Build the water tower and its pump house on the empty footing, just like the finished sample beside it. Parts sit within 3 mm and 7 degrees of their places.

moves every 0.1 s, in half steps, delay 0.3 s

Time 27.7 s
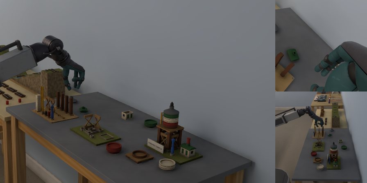C517 R431628700503600503570496572025t514528622i524567623m506568623r491531579l482532570e395588660

R422522577499508502500
R425536574499510502500
R433556564499508502500
R446570551499506502500
R468570531
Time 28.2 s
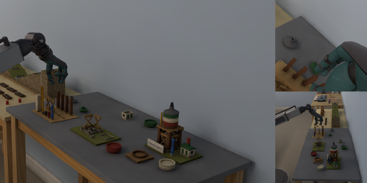C517 R410632720501600501576498565025t514528622i524567623m506568623r491531579l482532570e377591679

R488558514
R498532504
R500510500
hold
hold
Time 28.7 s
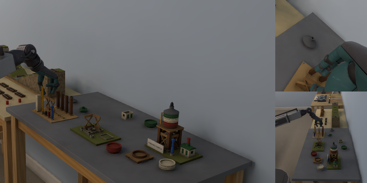C517 R402647728501600500577499563025t514528622i524567623m506568623r491531579l482532570e369603686

hold
hold
R504500497
hold
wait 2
R503508499t501504500i500492499m500496500
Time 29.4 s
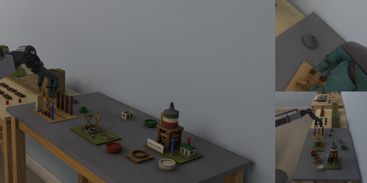C517 R402647727501600500577499563025t514528622i524567623m506568623r491531579l482532570e369603686

R503514499500502500500t501506500i500491499m500495500
R503516499m500495500
R500516500t500505500i500495499m500495500
R500514500t500504500i500495499m500495500
R502508501t500504500m500495500
R503504499t500504500i500496499m500495500
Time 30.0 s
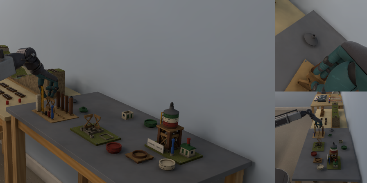C517 R402650727501600500578499563011t515534622i524558622m506562623r491531579l482532570e369606686

Rt500505500m500495500
Rt499500500i500501500m500495500
Rt500504498i499498499m500499499
Rt501509496i499496499m500498498r500499497l501499498
Rt501511496i499495499m500497498r500499496l501499496
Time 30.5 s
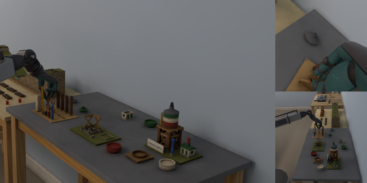C517 R402651727501600500578499563003t515537623i524554621m506555624r491531579l482532570e369607686

Rm500496498r500499496l502499496
Rr500499496l502499496
Rr500499496l501499496
Rr500499496l501499496
Rr500499496l501499496
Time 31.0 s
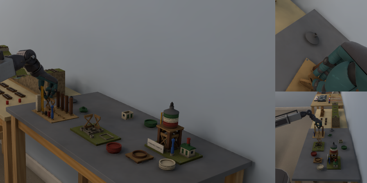C517 R402651727501600500578499563001t515538622i524554621m507555623r492530575l483531566e369607686

Rr500499496l501500497
Rr500499496l500500498
Rr500499496l500500498
R503496499
R502484501r500500496l500501499
R502464501
R502434501
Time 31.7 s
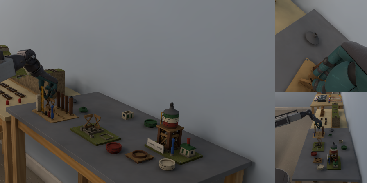C517 R402651727501600500578499563001t515538622i524554621m507555623r492528568l484530559e369607686

R505412494
R527418469r500500497l501500500
R550438438
R565462419
R570478413499500502500
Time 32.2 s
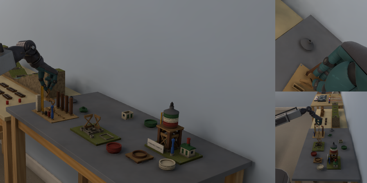C517 R402638727501600500578499563001t515538622i524554621m507555623r492528566l483531557e370596686

R571488411
R571494411
R572496409
R571498411
R571500411
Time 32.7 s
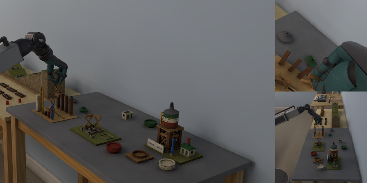C517 R419628705500600500578500563001t515538622i524554621m507555623r492528564l483531557e386587665

R571502411
R572506409
R571510411
R570514413
R566522417
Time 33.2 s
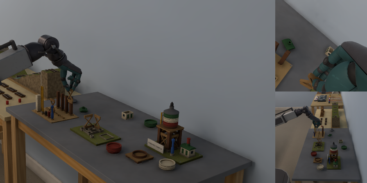C517 R438628681500600500578500563001t515538622i524554621m507555623r492528564l483531557e401588645

R551546436
R532570460
R516572481
R505560494
R500534500
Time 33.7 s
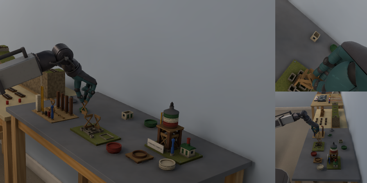C517 R454636660500600500578500563001t515538622i524554621m507555623r492528564l483531557e413596629

R499512502
hold
hold
hold
hold
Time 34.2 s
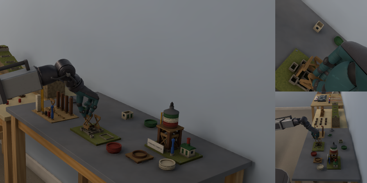C517 R455646658500600500578500563001t515538622i524554621m507555623r492528564l483531557e413603629

R501500503
hold
R499500502
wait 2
Rt502509497m499496498
R504502502499504502500
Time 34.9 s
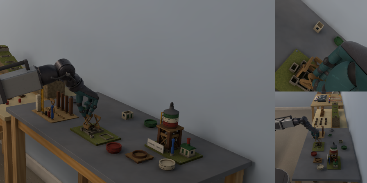C517 R455646659500600500578500563001t515538622i524554621m507555623r492528564l483531557e413603629

R507506504499508506500
R507510504499508506500
R504512502500504504500
R502512501
R503512499
R502512501
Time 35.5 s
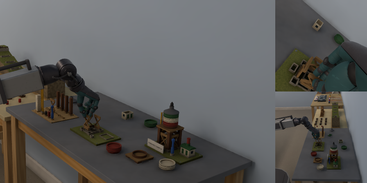C517 R456648659497600499581503559001t516538622i524554621m506555622r492528564l483531557e415603630

R500510500
R500508500
hold
hold
Rt501507497i499497499m500498499
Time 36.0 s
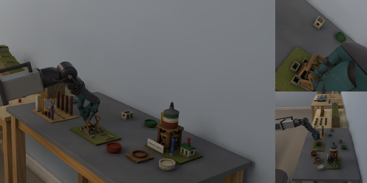C517 R456650659496600499581503559001t516538622i524554621m506555622r492528564l483531557e415606630

Rt500502500i500499500m500499500r500500499
R502500501t500499500i500501500m500501500r500500501l501500500
Rr499500500l499500500
Ri500501500r500500499l499500500
Rt500499500m500501500r500500499l500500501
Rt500497500i500503501m500503500l501500500
Rt500493500i500508502m500507500r500500503l500500502
Ri500510501m500508500l500501506
Rr499502508l500499508
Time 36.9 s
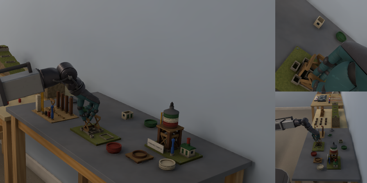C517 R456651659496600499581503559006t515535622i524556621m506557623r492528565l483531557e415605630

Rm500503500r499501506l500501509
Rl500501504
Rr500501503l500501502
Rr500501503l500501502
Rr500501503
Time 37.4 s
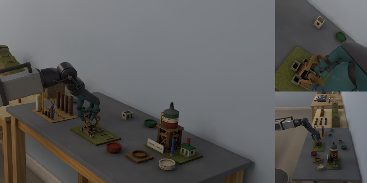C517 R456651659496600499581503559021t515529622i524565623m506565623r492530575l482531566e415605630

Rr500501503l500501505
hold
Rl500501502
Rl500500501
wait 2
R502490501
R500476500
R500454500
R502440501
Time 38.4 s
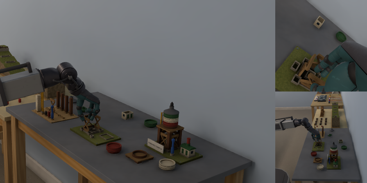C517 R456650659496600499581503559021t515529622i524565623m506565623r492531578l482532570e415605630

R502442501
R502454501
R502476501
R502492501
hold
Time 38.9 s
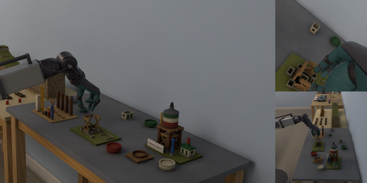C517 R456638659497600499581503559021t515529622i524565623m506565623r492531578l482532570e415594630

hold
Rt500499500i500502500
Rt500491502i499512501m500494497
Rt499477502i497525499m499483488
Rt500469500i495531496m499475473
Rt500472498i495526495m500482472
Rt500481498i494514496m501490480
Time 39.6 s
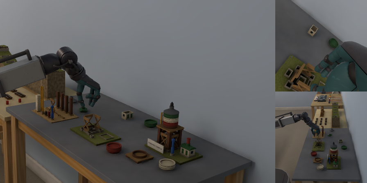C517 R456636659496600499581503559028t515524623i523573624m506561621r492531578l482532570e415593630

Rm501495490
Rm501497495
hold
R498494504t500504499i500497501m500500498
R496484512t500507500i500494502
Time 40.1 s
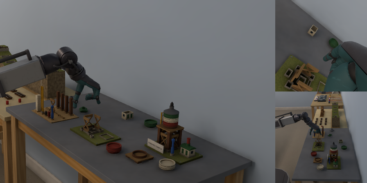C517 R456636659496600499581503559065t515490623i515603619m506537589r492531578l482532570e415593630

R487478529t500510500i500491503
R475478557499498497500t500510500i500490503
R463482580t500510500i500490502
R458490589501498498500t500510500i500490502
R458500593501498498500t500510500i499489501
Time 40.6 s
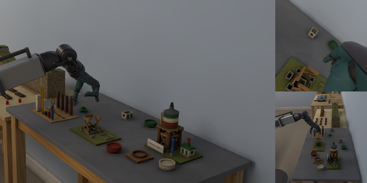C517 R454632663497600499581503559053t515498622i515595621m506537587r492531578l482532570e413590636

R458506593501496498500t500508500i499489501
R457512595t500506500i500489500
R457516592503498499500t500505500i500491500
R458524589501498498500t500505500
R460532585501496498500t500507500i500497500
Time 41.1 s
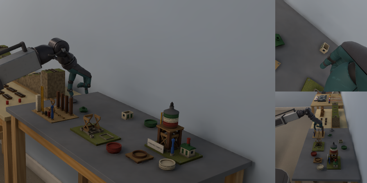C517 R442631688499600499579501561030t515513622i515579623m506537587r492531578l482532570e403590656

R468538569t500504500
R481538544503498499500t501501499i501494499m500499499r500500498l500500499
R491530522t500500499i500499500m500500501r500500499l500501500
R498514508t500503500i500501500m500500501
R499504502500500500500t500504500i500499500m500500499l501500500
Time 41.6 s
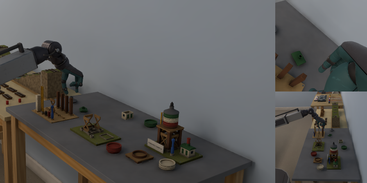C517 R432639709500600499578500563018t515521622i515571623m506537587r492531578l482532570e395597672

Ri500501500m500500499l500500501
Ri500502500m500500499
R503500499m500500501l500500501
hold
R504500497
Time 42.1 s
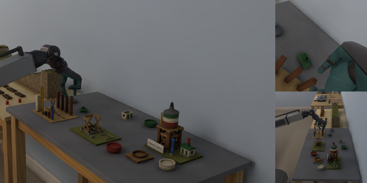C517 R431642711501600500578499563014t515524622i515569623m506536586r492531578l482532570e395599673

hold
R503500499
hold
hold
R500510500t500503500i500497500
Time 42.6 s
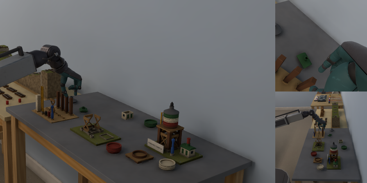C517 R431642711501600500578499563015t515524622i515571623m506536587r492531578l482532570e395598673

R501518498t500505500i500496500
R501520498i500495500
R503518499501500498500t499504500i500495499
R502516501t499504500i500495499
R502512501t500504500i500497500
Rt500504500i500501500
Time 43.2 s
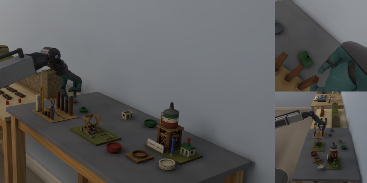C517 R431645710501600500578499563008t515528622i515567623m506536587r492531578l482532570e395602672

Rt500504500i500501500
Rt500504500i500498500
Rt500504500i500499500
hold
Ri500498500
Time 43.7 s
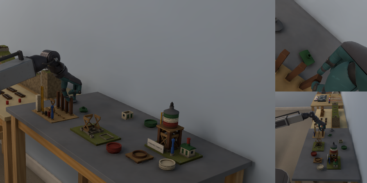C517 R432647711501600500578499563001t515534622i516564622m506536587r492531578l482532570e394603672

Ri501495499
hold
Rt501505498m500500499l501500500
Rt501512495i501492498m500498496r500499496l501500497
Rt502516493i502487496l502499496
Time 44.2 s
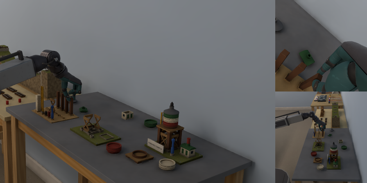C517 R432647711502600500578499563000t515537622i516561622m506536587r492531578l482532570e394603672

Ri502486496m500498496r500499496
Rm500498496r500499496l502499496
Rt502513495m500498496r500499496l501499496
Rm500499496r500499496l501499496
R501498498m501499496r500499496l501500496
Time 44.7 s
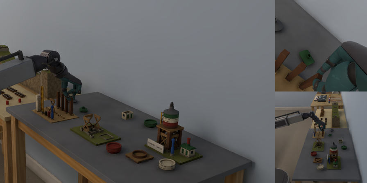C517 R432647711502600500578499563000t515539621i516561622m506535583r492530574l483531566e394603672

R501488498m501499496r500499496l501500497
R504472497m500499496r500499496l501500497
R520458479m500499496r500499496l500500498
R540450453m500499496r500500496
R558458431499500502500m500499496l500501499
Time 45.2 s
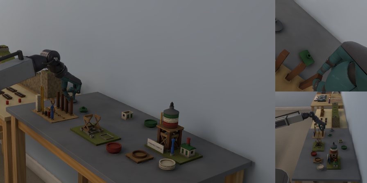C517 R431645710502600500578499563000t515539621i516560622m507533578r492529569l484530560e395601672

R567474420
R570490417m500500497r499501498
R570500417
R570508417
R567516420
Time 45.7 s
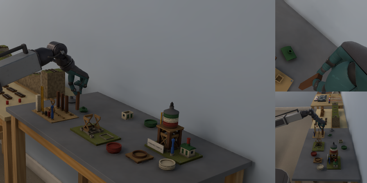C517 R444636695501600500578499563000t515539621i516560622m507532572r492528565l483531557e407593658

R552524439
R534528461500500500500
R516520481
hold
hold
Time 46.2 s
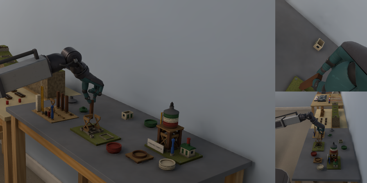C517 R460639676500600500578500563000t515539621i516560622m507532571r492529565l483531557e420597643

R502500501
hold
R501502494501502498500
R499504488504504497500
R499506488504504497500
R501506494502504496500
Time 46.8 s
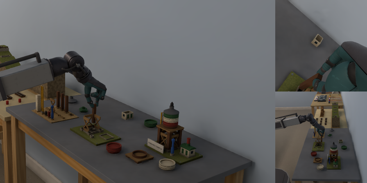C517 R461641674501600500578499563000t515539621i516560622m507532571r492529565l483531557e420598642

R502506496
R500510500
R502514501
R502514501
R500514500
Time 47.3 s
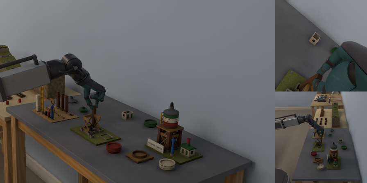C517 R461643672503600502579496561000t515539621i516560622m507532571r492529565l483531557e418601640

R500512500
R502508501
hold
hold
hold
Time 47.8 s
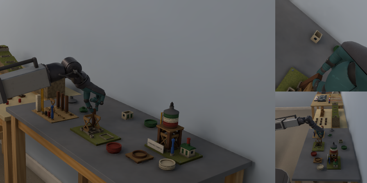C517 R461646672503600502579496561000t515539621i516560622m507532571r492529565l483531557e418603640

hold
R499502502
hold
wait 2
Rt501507497i501493498r500500499
Rt500501500i500499500r500500499
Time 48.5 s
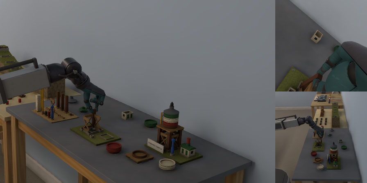C517 R461646672503600502579496561000t515538621i516561622m507532571r492529565l483531557e418603640

Rt500499500i500501500r499500500
Rr499500500
Rt500499500i500501500r500500499
Rt500499500r500500499
R500500500t500495500i500504500
Rt500491500i499507500m500502505r500501506l500499505
Rt500491500i499508500m500501506r500501507l500500504
Rm500502511r500501505l500501509
Ri500502500m499502509r499502507
Rm499503505r500501503l500501504
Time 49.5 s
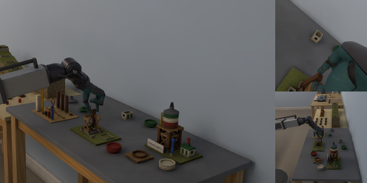C517 R461646672503600502579496561007t515529622i515569623m507533575r492529570l483530561e418603640

Ri500498500m500501503r500501503l500501502
Rm500501503r500500502l500501502
Rm500501504l500501502
Rr500500502l500500504
Rl500500503
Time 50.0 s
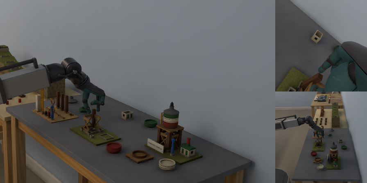C517 R461646672503600502579496561011t515527621i515570623m506536584r492531576l482532567e418603640

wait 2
R502486501t500498501i500502500
R497470505
R482458527
R463454550499498502500
R448464570
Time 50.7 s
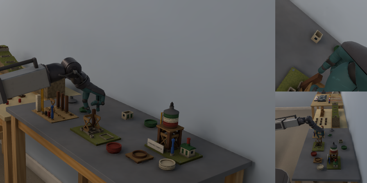C517 R461644672503600502579496561013t515525622i515570623m506537587r492531579l482532570e418601640

R440478581
R435492586499498502500
R432498587
R434502588499498502500
R436506584
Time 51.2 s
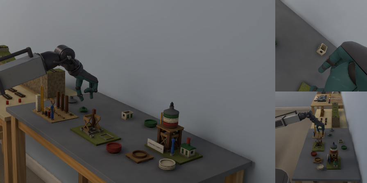C517 R450636686503600501579497561014t514524622i515571623m506537587r492531579l482532570e410594652

R436512584499498502500
R439518579
R454526562501498503500
R471526539
R489516517
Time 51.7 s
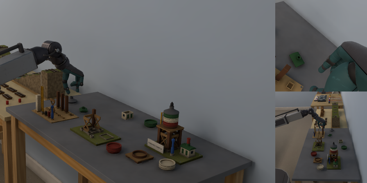C517 R431637711502600500578499563014t514524622i515571623m506537587r492531579l482532570e393595675

R498506504
hold
hold
hold
hold
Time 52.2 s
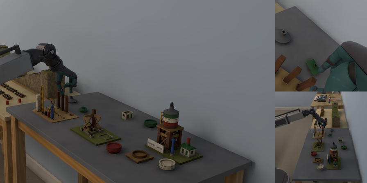C517 R425642718501600501578499563014t514524622i515571623m506537587r492531579l482532570e390598679

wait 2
R503508499t501505499i501493499
R501516498t501507499i501492499
R501520498t500506500
R502520501498500499500t500504500i500499500
R502516501t500503500
R502510501500500500500t500504500
R501506498t500504500i500499500
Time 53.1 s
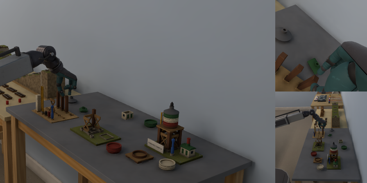C517 R425645718501600500578499563004t515531622i516563622m506537587r492531579l482532570e390602679

Rt500504500
Rt500504500
Ri501496499
Ri501495499
Rt500500499i500501500
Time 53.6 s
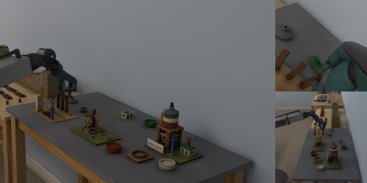C517 R425647718501600500578499563000t515536622i516564622m506537587r492531579l482532570e389603679

Rt501507497i500496499m500499499r500500498l500500499
Rt501512495i501490498m500498496r500499496l501499497
Rt501514494i502486496l502499496
Rt501513495m500498496r500499496l502499496
Ri502486496m500498496r500499496l502499496
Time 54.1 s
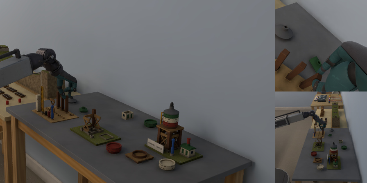C517 R425647718501600500578499563000t516538621i516562622m506536586r492531578l482532570e389603679

Rm500498496r500499496l501499496
Rt502514495i502487497m501499496r500499496l501499496
Rm501499496r500499496l501500497
Rm500499496r500499496l500500497
R503498499m500499496r500499496
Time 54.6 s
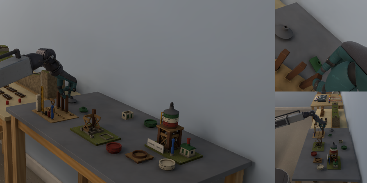C517 R425647718501600500578499563000t515539621i516561622m506534581r492529572l484530563e389603679

R503486499t501514494m500499496r500499496l500500498
R505472496i501489497m500499496r500500496l500501499
R515460472t501513495m500499496l500501499
R526452441
R536460417t502513495m500500497r500500497
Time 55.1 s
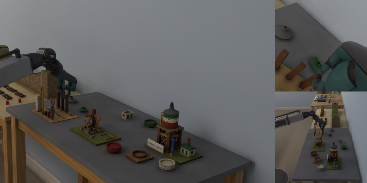C517 R425645718501600500578499563000t515538622i516560622m507532575r492528567l484530558e390600679

R542474407
R544488401499500502500
R545494400i502490497m500501499r499501498
R545498400
R544504401t502514494i502488497
